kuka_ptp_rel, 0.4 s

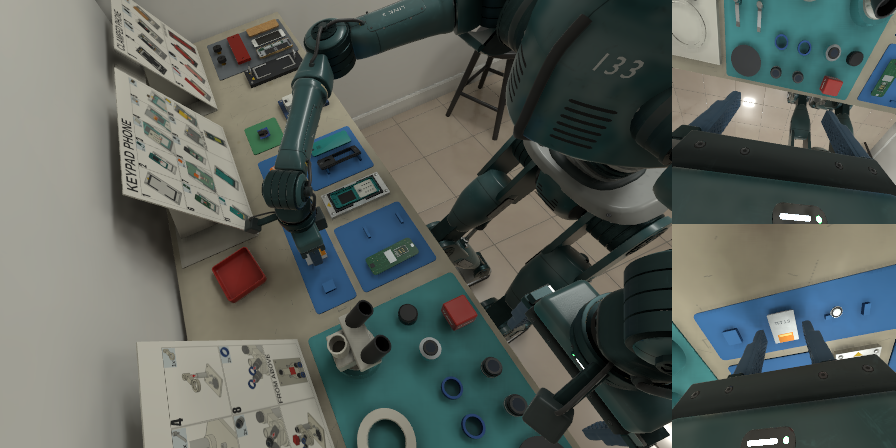R joints 82 20 -95 75 -95 80 -124, 527 -80 34, 0 0 -100, 1 -100 0, 49. L joints -13 121 22 127 119 -77 44, 330 298 230, 0 0 -100, 0 -100 0, 110. Torso joints 342. Base. Camera 516 289 665, -8 -54 -84, -92 37 -15

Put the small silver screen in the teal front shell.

R: PTP_REL {A1 -0.99, A2 -0.29, A3 -0.49, A4 -0.66, A5 -0.63, A6 -1.05, A7 -0.18}
